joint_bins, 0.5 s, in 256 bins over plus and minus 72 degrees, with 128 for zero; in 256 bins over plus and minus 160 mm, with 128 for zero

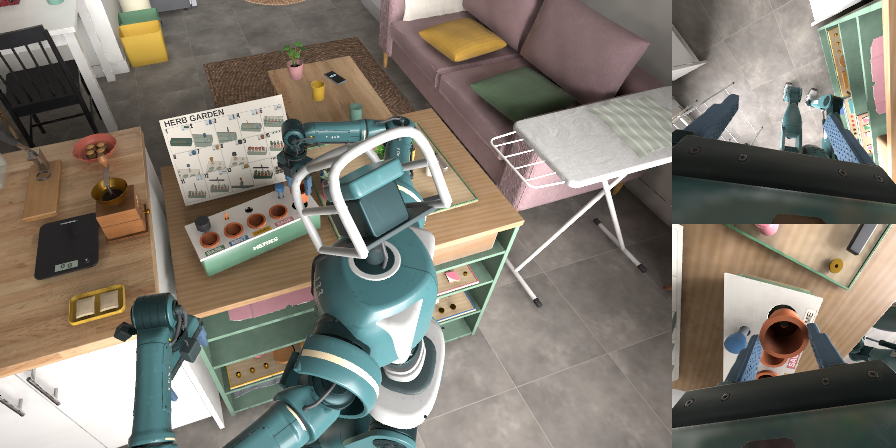R joints 58 84 -54 111 -91 96 131, 372 -422 170, -1 0 -100, -97 26 1, 58. L joints 113 64 -87 124 -68 103 -117, 340 250 295, 0 0 -100, 0 -100 0, 110. Torso joints 391. Base. Camera -82 537 1174, 22 -63 -75, -95 -31 -2

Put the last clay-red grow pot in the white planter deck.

126 127 127 128 126 125 128 125 128 128 128 128 128 128 128 255 128 128 128 128
